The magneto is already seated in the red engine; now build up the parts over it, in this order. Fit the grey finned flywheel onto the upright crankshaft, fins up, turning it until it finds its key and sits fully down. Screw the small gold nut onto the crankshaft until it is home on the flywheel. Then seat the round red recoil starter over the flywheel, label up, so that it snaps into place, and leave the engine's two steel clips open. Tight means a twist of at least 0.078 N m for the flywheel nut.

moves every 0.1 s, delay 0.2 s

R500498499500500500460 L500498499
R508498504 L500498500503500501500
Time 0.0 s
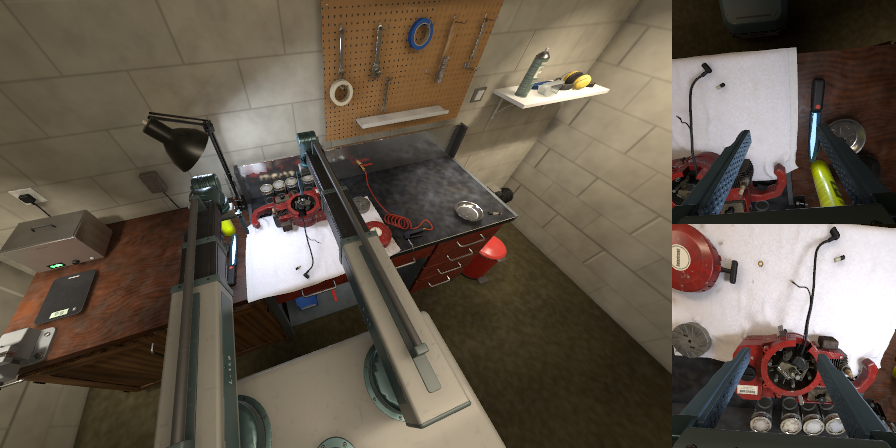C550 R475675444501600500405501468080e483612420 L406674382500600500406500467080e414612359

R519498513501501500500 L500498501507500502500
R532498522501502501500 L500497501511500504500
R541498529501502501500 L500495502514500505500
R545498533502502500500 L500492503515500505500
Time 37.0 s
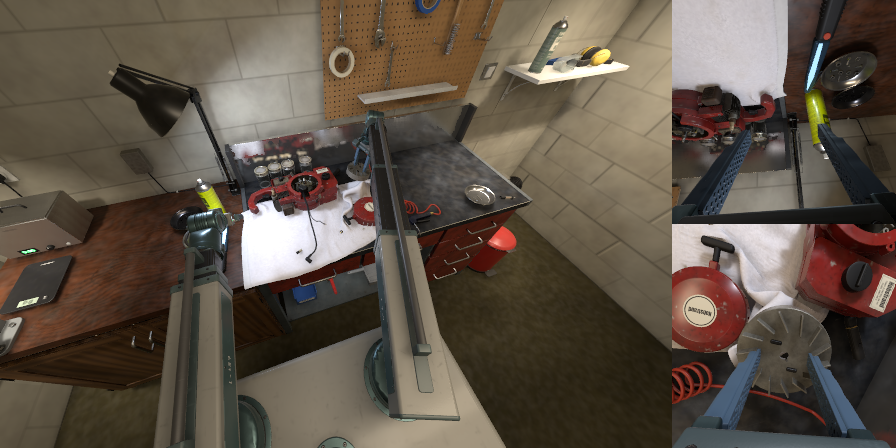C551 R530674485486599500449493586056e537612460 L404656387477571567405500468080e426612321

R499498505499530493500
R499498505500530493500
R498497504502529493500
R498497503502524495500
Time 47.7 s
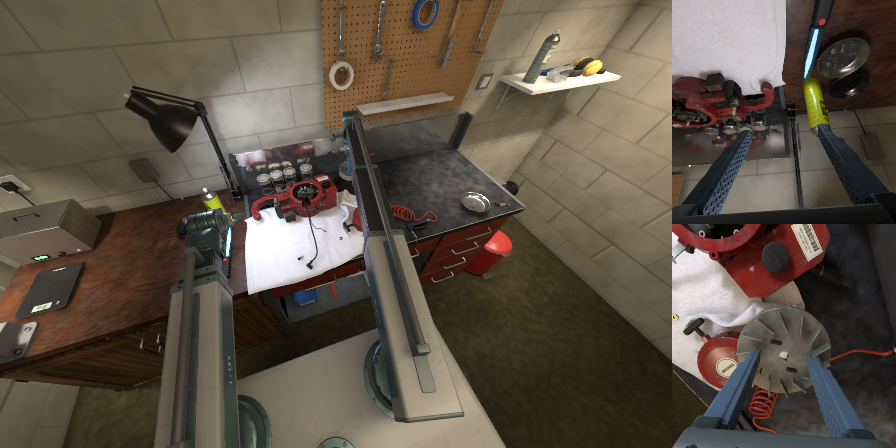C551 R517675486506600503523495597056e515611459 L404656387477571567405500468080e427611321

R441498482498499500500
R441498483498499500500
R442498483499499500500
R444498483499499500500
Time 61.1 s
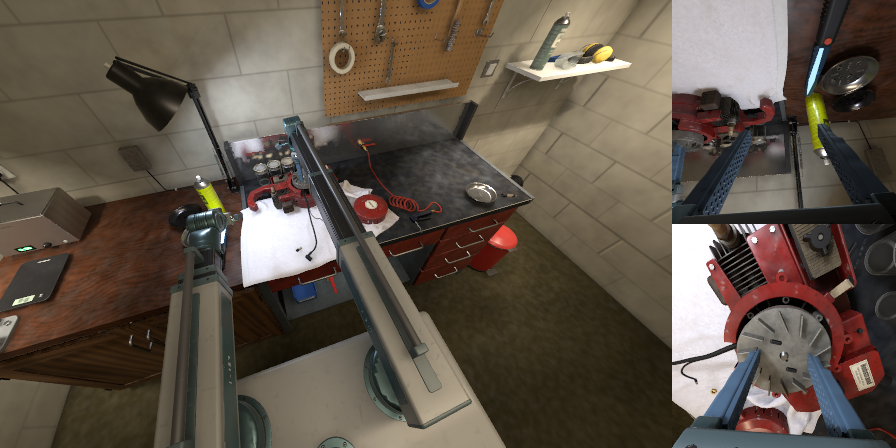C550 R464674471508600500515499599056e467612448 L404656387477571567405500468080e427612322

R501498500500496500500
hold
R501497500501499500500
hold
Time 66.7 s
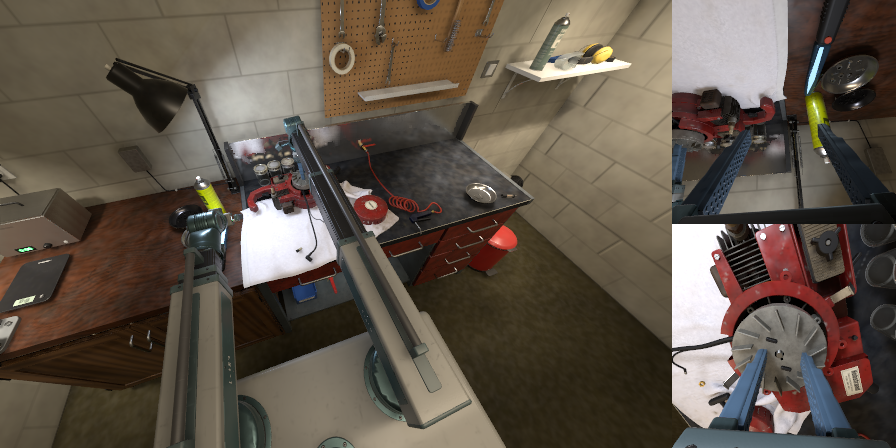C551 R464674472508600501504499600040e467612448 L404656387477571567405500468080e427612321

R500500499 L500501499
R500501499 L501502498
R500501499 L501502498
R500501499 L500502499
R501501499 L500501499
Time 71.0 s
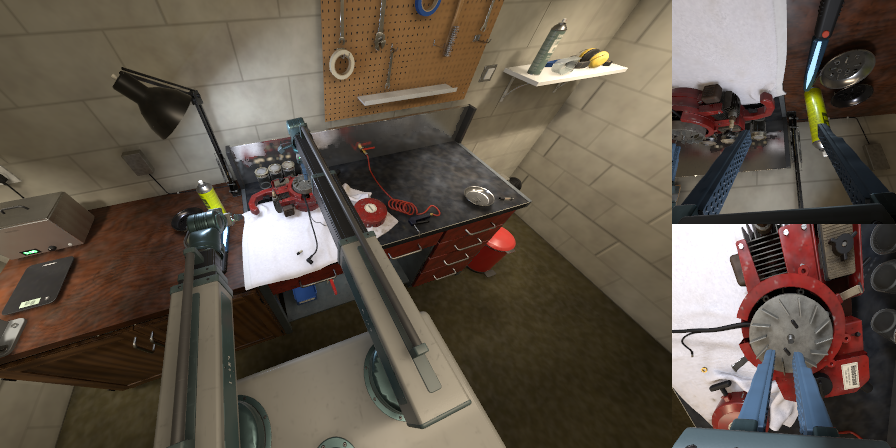C550 R469674467507600501490500600021e472612443 L404656387477571567405500468080e427612321

R539498453498463502500
R539498453498463502500
R538498453498462502500
R538498453499462501500
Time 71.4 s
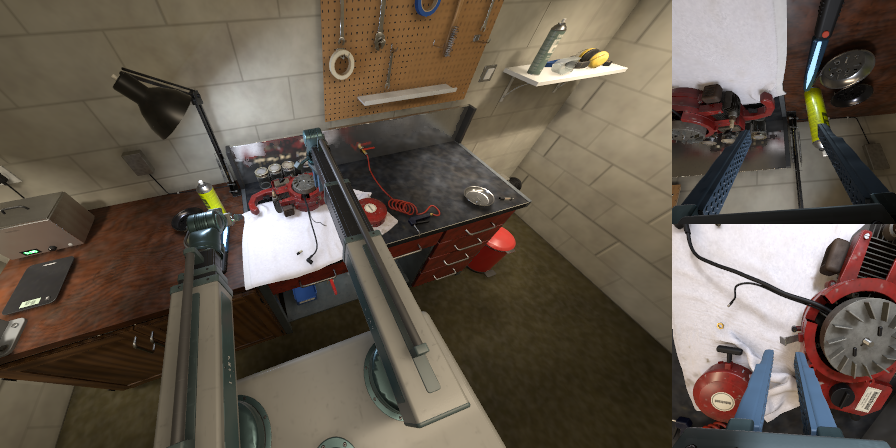C550 R487674445503600500434502576025e494612418 L404656387477571567405500468080e427612321

R537498455500464501500
R530498463499470501500
R522498473499478501500
R511499486500489501500
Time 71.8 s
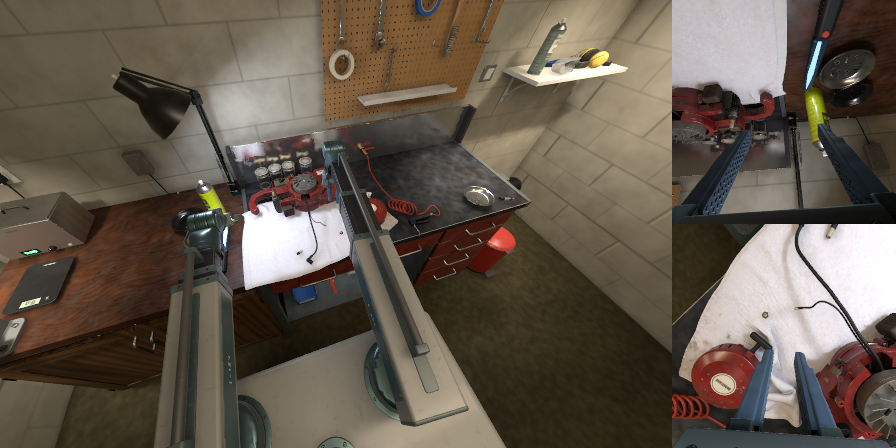C550 R503674425501600500405501530025e509612399 L404656387477571567405500468080e426612322

R504499495500497500500
hold
hold
hold
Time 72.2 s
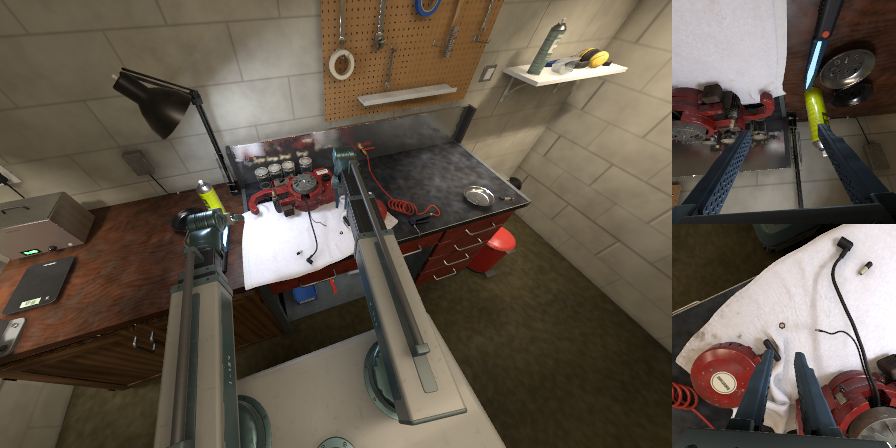C550 R508674420500600500401500516025e512612396 L404656387477571567405500468080e426612322

R500502499e499504500 L501502499e500504500
R500508499e499510500 L500508499e500510500
R500515499e500516500 L500515499e500516500
R500521499e500520500 L500521499e500520501
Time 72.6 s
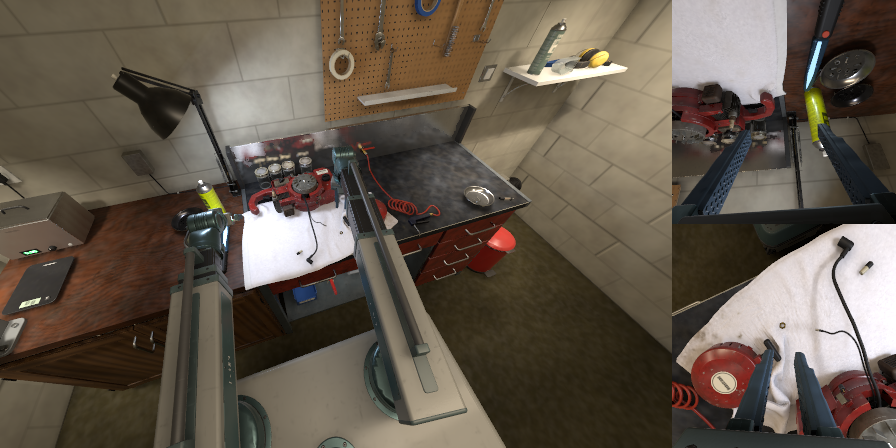C550 R508674420500600500401500516025e511612396 L404656387477571567405500468080e426612322

R500525499e500522500 L500525498e499522502
R500527499e500522500 L500526498e499522503
R500527499e500522500 L501525499e500522502
R500527498e500522500 L501525499e500522502
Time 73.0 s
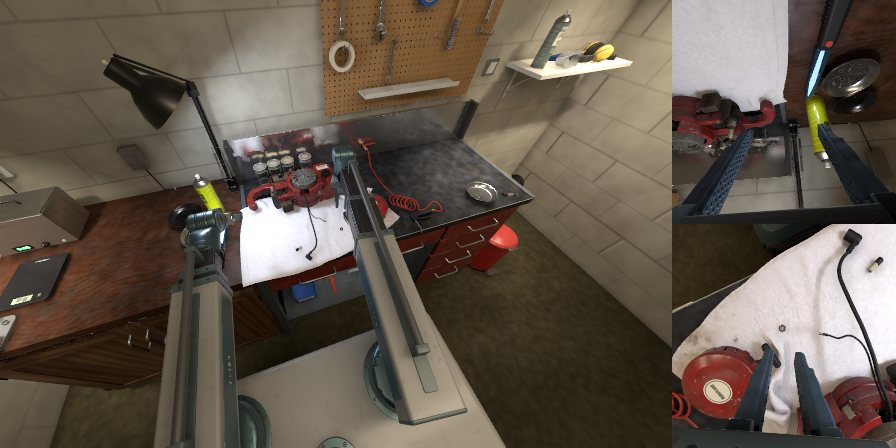C550 R508674420500600500401500516025e511613396 L404657387478572566405500468080e426613322

R501526498e500521500 L500523499e500521501
R501526499e500521500 L500523498e500521500
R500526499e500522500 L500523498e500522500
R500527499e500522500 L500524499e500522501
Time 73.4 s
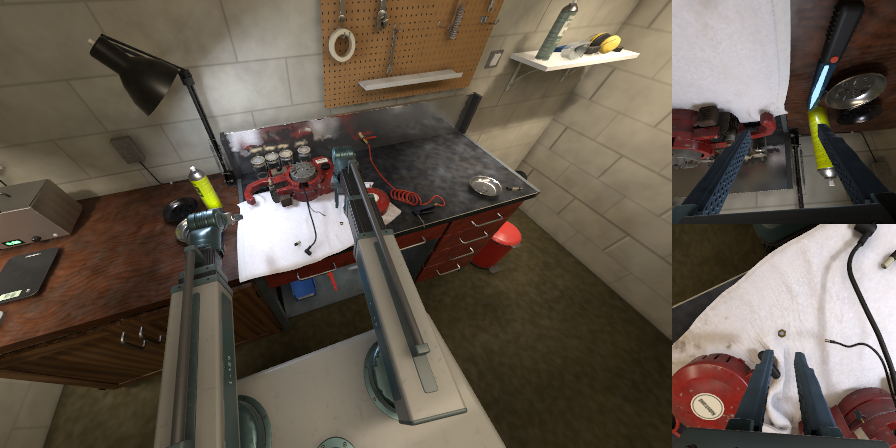C550 R508674420500600500401500516025e511612396 L404657387478572566405500468080e426612322

R500526499e500522500 L500523499e500522501
R500526499e500522500 L501523499e500522500
R500523499e500521500 L501520499e501521499
R500517499e500518500 L500514499e501518497
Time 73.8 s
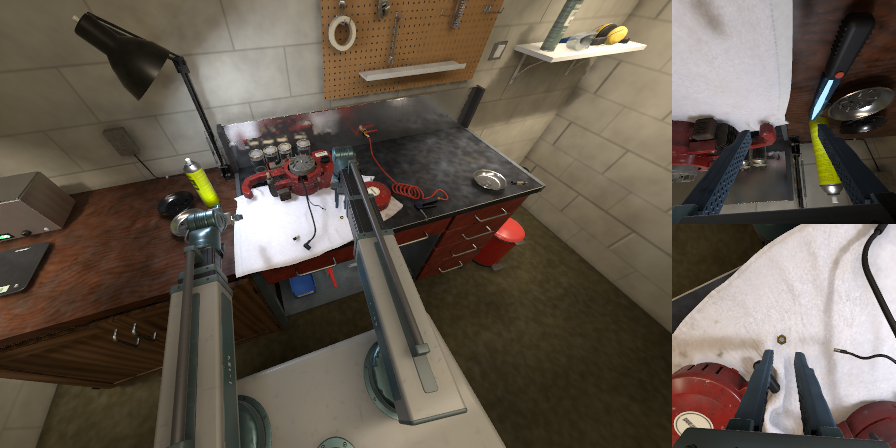C550 R507674420500600500401500516025e511613396 L404657387478572566405500468080e426613322

R501508499e500509500 L500506499e500509498
hold
hold
R500498499
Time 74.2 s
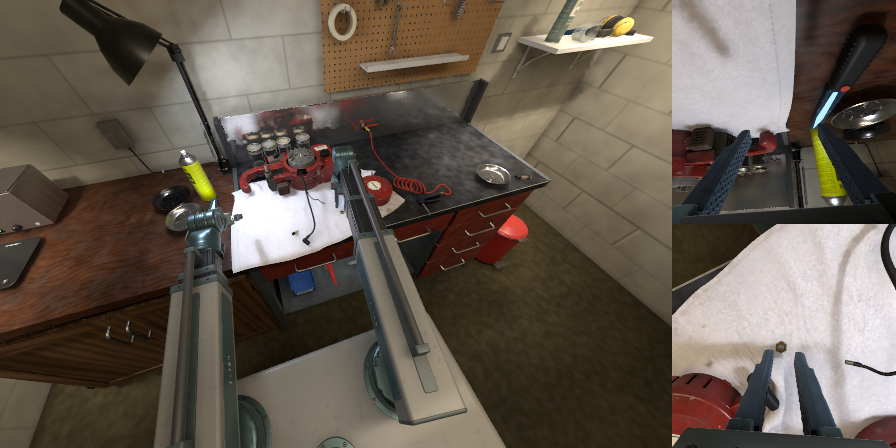C550 R508674420500600500401500516025e511612396 L404656387477571567405500468080e426612322

hold
hold
R501498498500499500500
R502498496501498500500
hold
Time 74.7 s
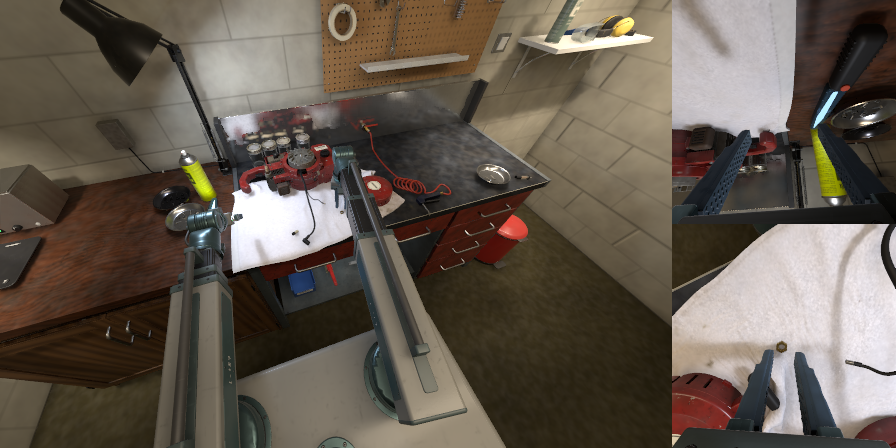C550 R508674420500600500401500516025e511612396 L404656387477571567405500468080e426612322

R501498498500499500500
hold
hold
hold
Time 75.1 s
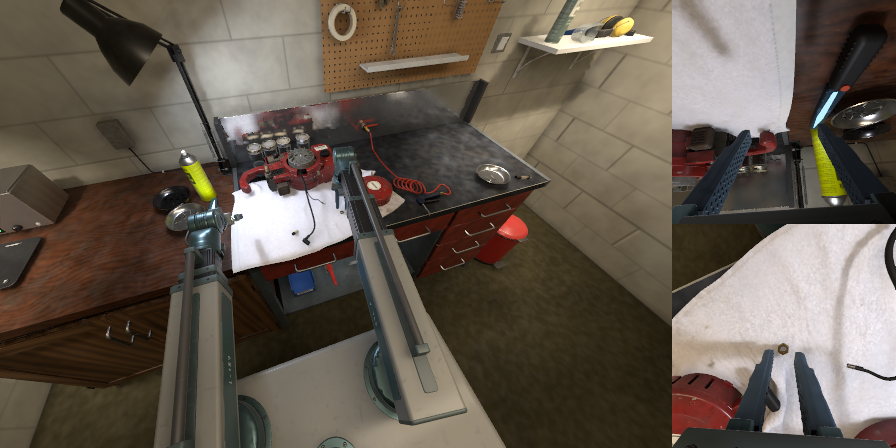C550 R508674419500600500401500514025e512612395 L404656387477571567405500468080e426612322

R500502499e501503500 L500502498e500503500
R500509499e501510500 L500509498e500510500
R500515499e501516499 L500515499e500516500
R500516499e501517499 L500516499e500517500
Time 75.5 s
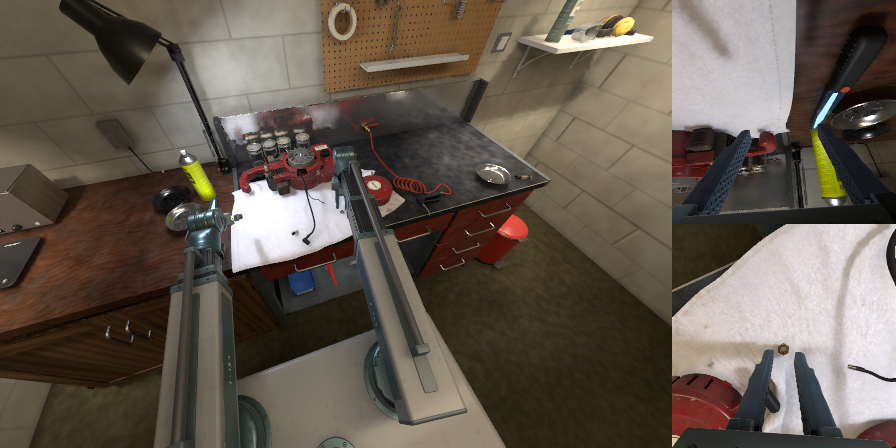C550 R508674419500600500401500514025e512612395 L404656387477571567405500468080e426612322

R500510499e501512499 L500510499e500512500
hold
hold
R501498499500500500497
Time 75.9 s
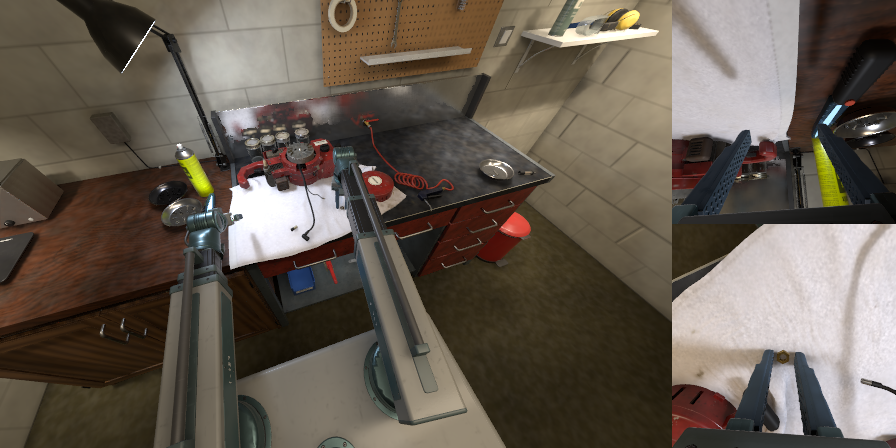C550 R508674419500600500401500514025e512611395 L404656387477571567405500468080e426611322

hold
R500499499
L501499499
hold
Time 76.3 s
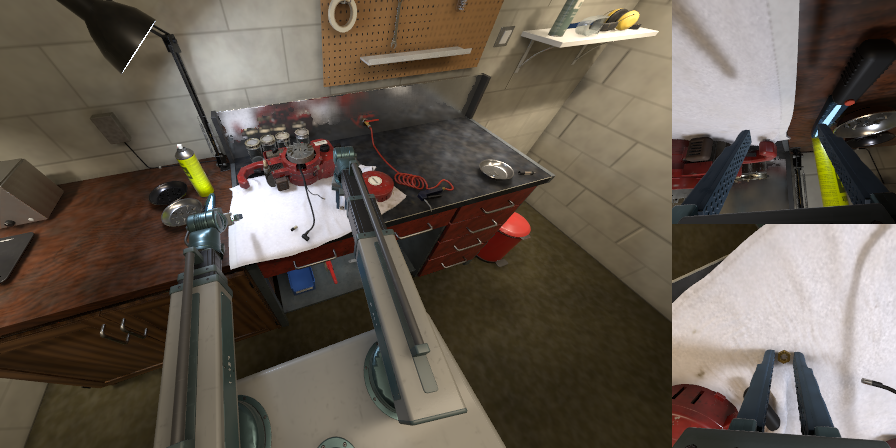C550 R508674419500600500401500514022e512612395 L404656387477571567405500468080e426612322

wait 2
R500499499500500500503
L500499499
hold
L500499499
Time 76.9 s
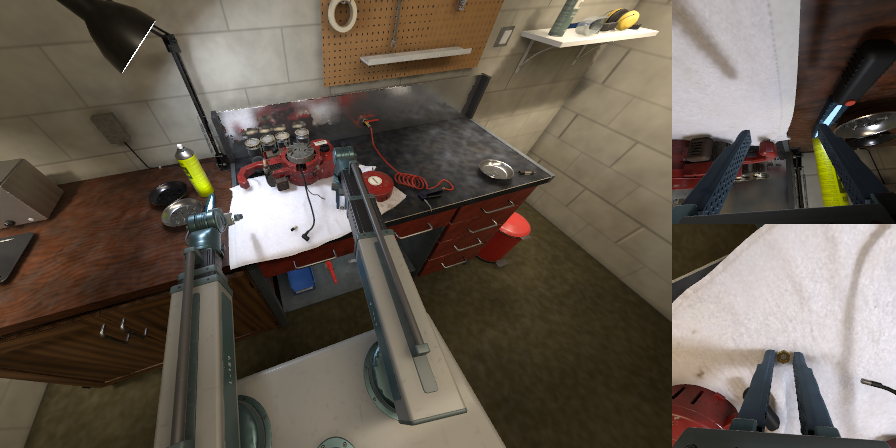C550 R508674419500600500401500514022e512612395 L404656387477571567405500468080e426612322

R501499499
hold
hold
hold
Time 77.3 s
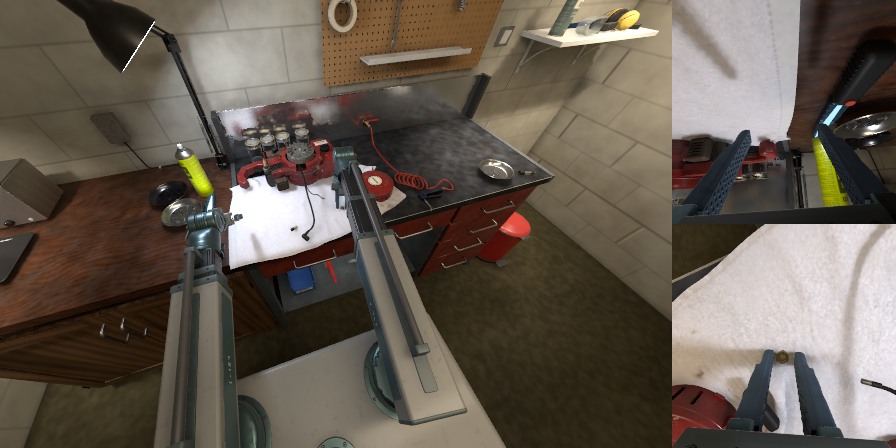C550 R508674419500600500401500514025e512612395 L404656387477571567405500468080e426612322

hold
R500499499501500500490
R500499499501500500490
R500499499500500500490
R500499499500500500490
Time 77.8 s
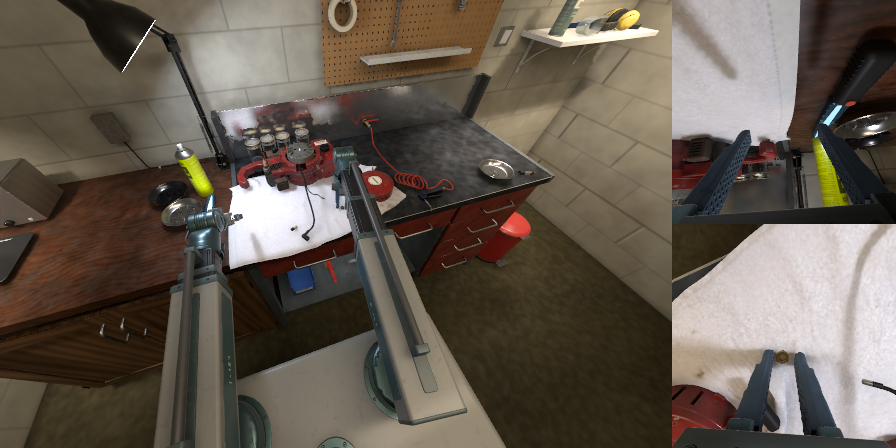C550 R508674419500600500401500514025e512612395 L404656387477571567405500468080e426612322

R500499499500500500493
hold
hold
hold
hold
